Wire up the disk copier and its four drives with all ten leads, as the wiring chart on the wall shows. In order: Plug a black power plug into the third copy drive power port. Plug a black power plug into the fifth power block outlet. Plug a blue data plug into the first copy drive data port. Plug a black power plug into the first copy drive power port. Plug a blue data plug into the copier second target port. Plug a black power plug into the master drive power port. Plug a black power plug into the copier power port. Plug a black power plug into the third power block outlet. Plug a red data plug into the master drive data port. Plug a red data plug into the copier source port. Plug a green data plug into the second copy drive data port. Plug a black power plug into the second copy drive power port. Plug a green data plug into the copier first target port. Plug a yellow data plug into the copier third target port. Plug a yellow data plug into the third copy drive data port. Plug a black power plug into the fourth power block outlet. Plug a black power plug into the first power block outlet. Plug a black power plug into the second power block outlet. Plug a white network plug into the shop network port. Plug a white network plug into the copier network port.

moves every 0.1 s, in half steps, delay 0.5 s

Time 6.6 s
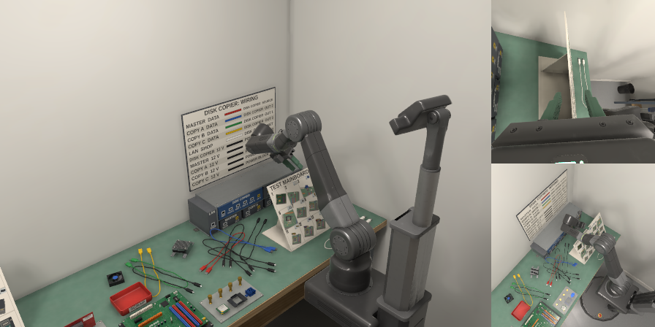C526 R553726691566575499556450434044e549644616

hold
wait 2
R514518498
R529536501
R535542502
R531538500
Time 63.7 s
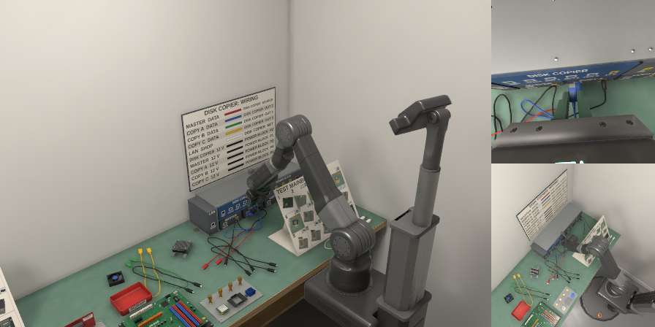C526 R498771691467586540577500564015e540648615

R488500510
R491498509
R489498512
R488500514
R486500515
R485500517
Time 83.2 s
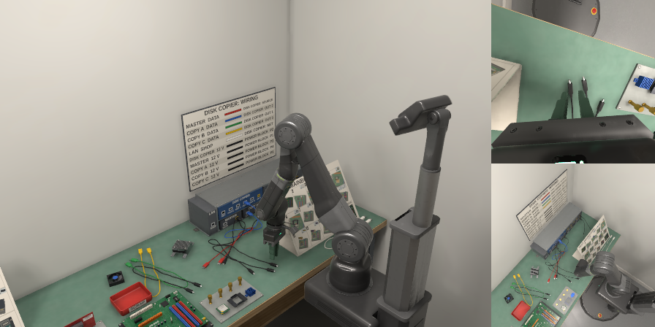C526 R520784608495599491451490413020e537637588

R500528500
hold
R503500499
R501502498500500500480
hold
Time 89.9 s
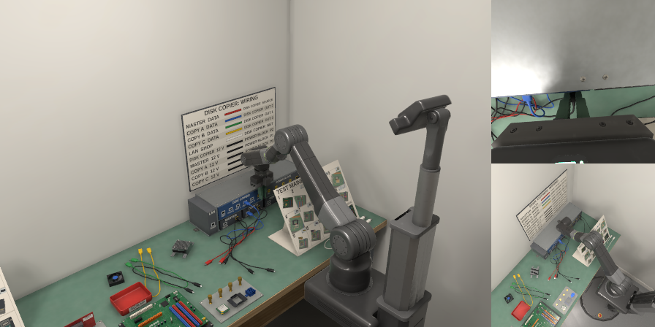C526 R512773708501600500576500565010e539666634

hold
hold
R496498503
R503498495
R504498493
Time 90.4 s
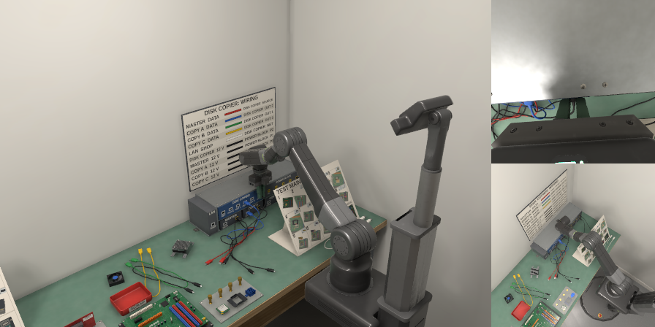C526 R511773709502600498576500565010e538668635

hold
hold
R500498496500500500510
R499498497
hold
R499498497
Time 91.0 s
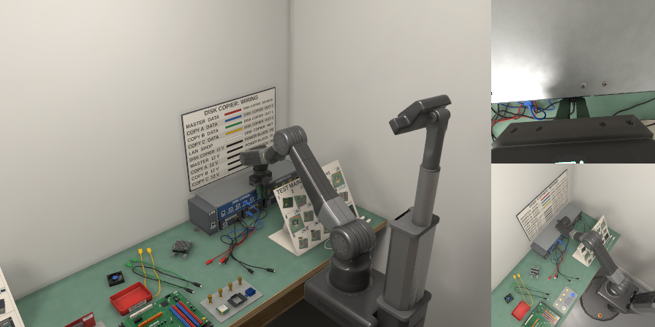C526 R511773709500600501576499565010e539666634

hold
hold
hold
hold
R513474484
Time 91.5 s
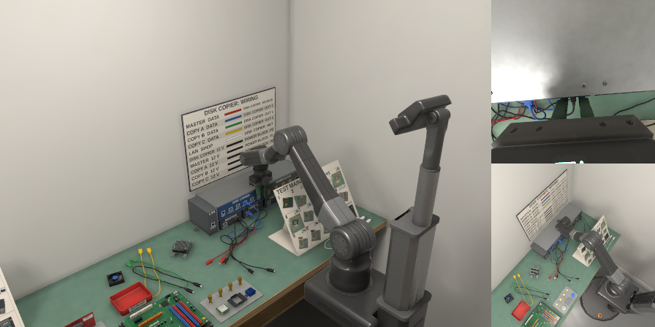C526 R511773709500600501576499565020e539666634

R524454467500498500500
R528464440501488503500
R522492422503476504500
R496504421503464504500
R466506431504454505500
R454508436505448507500
R454508436503448508500
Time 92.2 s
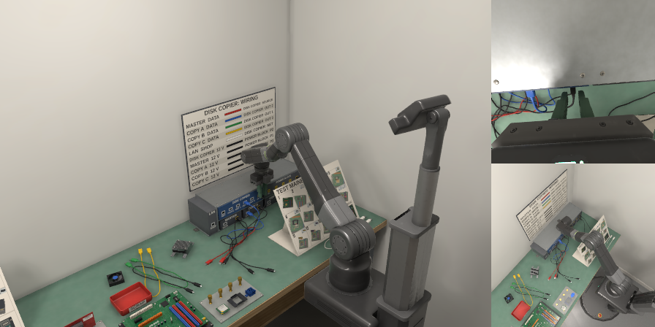C526 R514767704500600501575500566020e543657628

R456508432503448508500
R457508431503448508500
R460506430500450509500
R462506429500450509500
R461508426500448509500
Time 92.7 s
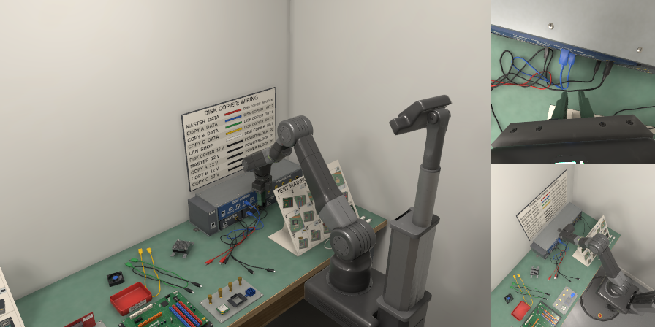C526 R508769685494600503543500590020e541649617

R461508426497448510500
R461508426495450509500
R461506426495450509500
R462506424495448509500
R464508425495448509500
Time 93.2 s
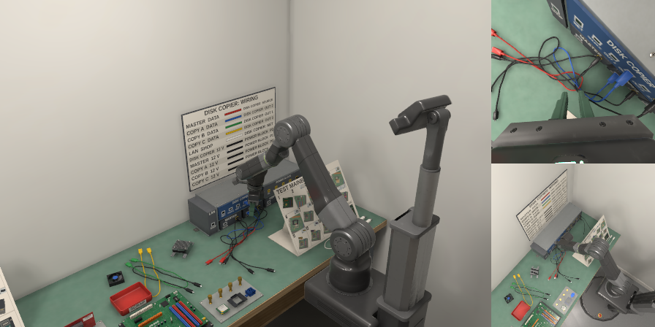C526 R496771666485599500495500600020e537646609

R464508425495448506500
R464508425495448506500
R465514428492450507500
R466522431492452507500
R469532437493454505500
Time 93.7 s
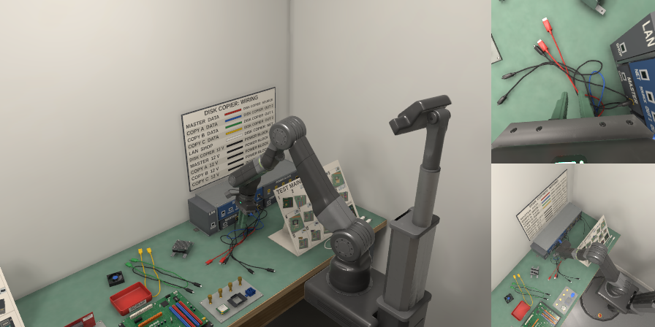C526 R485773646480597488448500585020e532646603

R474538446494458504500
R482528466495474502500
R492512485497490501500
R501502494499496502500
hold
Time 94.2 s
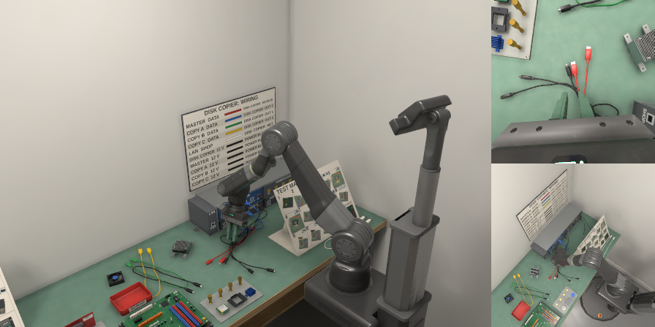C526 R474779625485595472412500548020e523650599

R502500501
hold
hold
hold
hold
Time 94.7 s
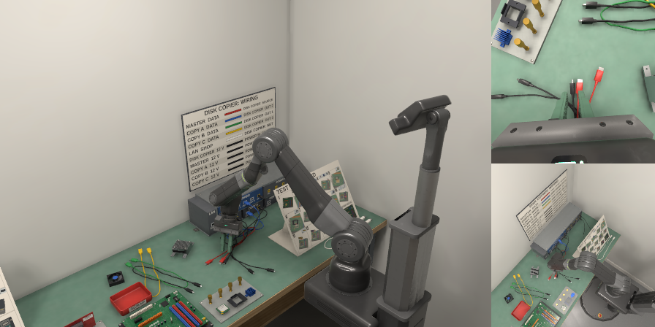C526 R471784620488594468407500536020e519654599

hold
hold
R504498500
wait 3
R505506489511502497500
R509516478522504493500
R512520472525506490500
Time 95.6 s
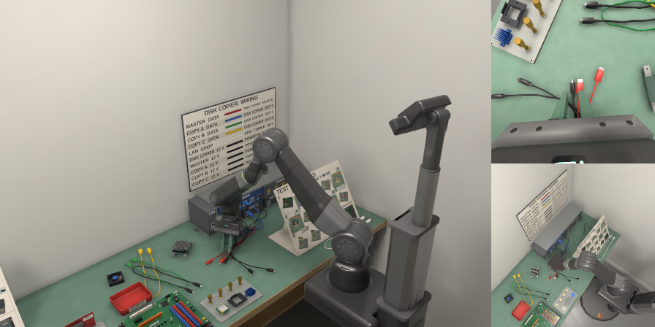C526 R471784620488594468407500536020e519654599

R512522477522506491500
R510526485516502495500
R506530492508500497500
R504520497
R503508499
hold
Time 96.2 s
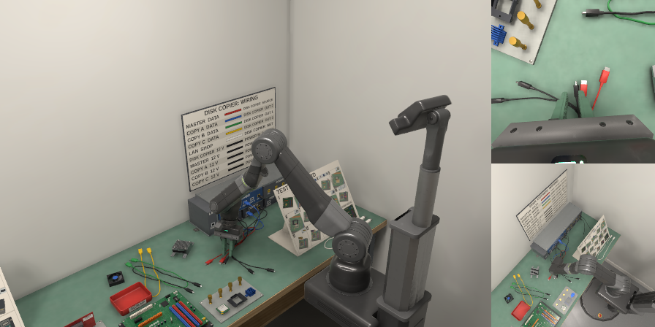C526 R473787616493598482408500539020e516653591

R505500498
R508500497
R513500496
R516500495
R516500495
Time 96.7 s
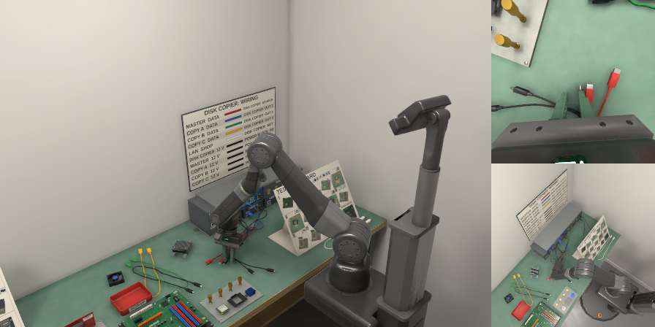C526 R474793614494599487408500540020e513655590

R514500494
R513500496
R509500496
R505496498
R500480504496500500500
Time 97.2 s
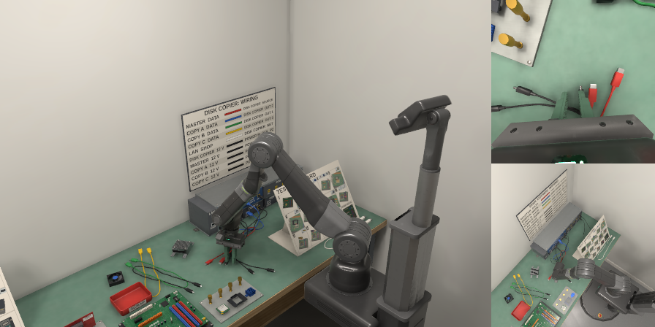C526 R476793613494599488408500540020e514654589

R495462511492500503500
R492460520483500507500
R492468525477500510500
R493478521482500509500
R497488510491500504500
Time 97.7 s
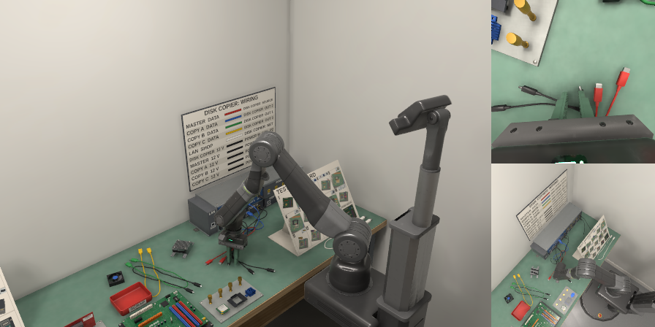C526 R477791613494599486408500540020e516653590

R499494502
R500496500497500501500
hold
hold
hold
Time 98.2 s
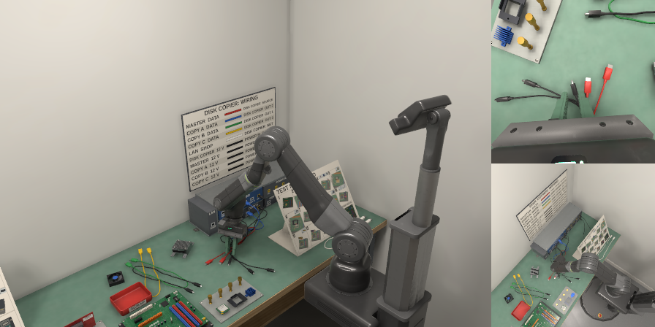C526 R475784618488596473408500540020e521651596

R501516494497486501500
R497536487495470502500
R497548489495470502500
R497548492497476501500
R501532494499486502500
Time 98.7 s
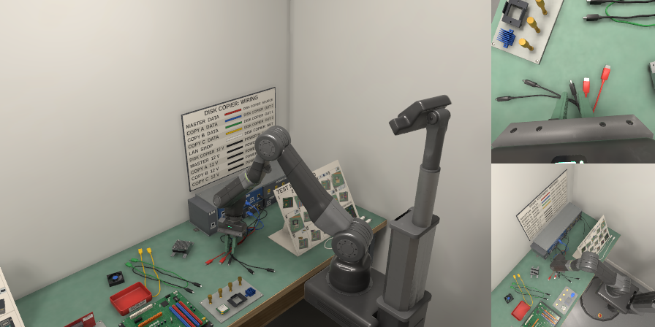C526 R475784618488595471408500540020e521651597

R502512496
hold
hold
R502500501500500500480
hold
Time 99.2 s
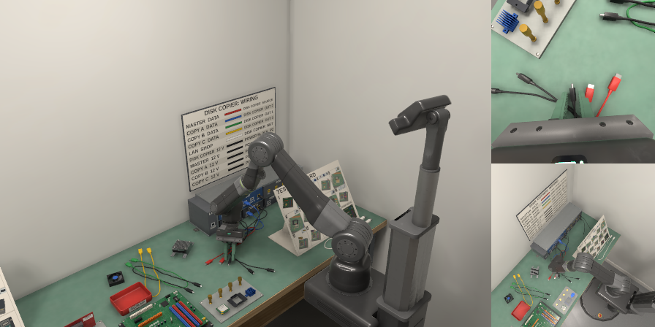C526 R474794616494594466402500519020e513660600

hold
hold
hold
hold
R505464507500508500500
